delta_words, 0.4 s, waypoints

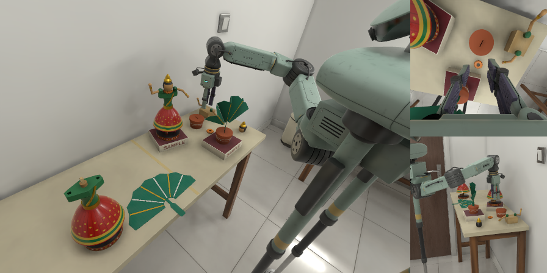R 52 424 821, -3 100 3, 43 -1 90, 38. Base. Camera 1377, 6 60 80, 99 -11 0

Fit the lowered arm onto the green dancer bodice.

R right 39 down 42 away 123 cw 16 tipleft 1
